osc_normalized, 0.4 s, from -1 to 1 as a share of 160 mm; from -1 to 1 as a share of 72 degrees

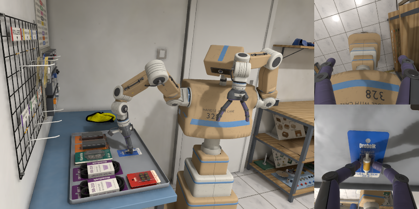R 179 -524 21, -5 24 -97, -98 -22 0, 22, tips 0 -19 145, 0 20 146. L 281 -42 237, 0 0 -100, 0 -100 0, 126, tips 0 75 146, 0 -74 147. Base. Camera 1189 -555 566, -95 15 -28, 13 99 7

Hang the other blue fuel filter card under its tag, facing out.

[-0.001, -0.003, 0.091, 0.000, 0.000, 0.000, 0.90, 0.000, 0.011, 0.000, 0.000, -0.010, 0.001, 0.001, -0.002, 0.000, 0.000, 0.000, 0.000, -1.00, 0.000, 0.000, 0.000, 0.000, 0.000, 0.000, 0.000, 0.000, 0.000]
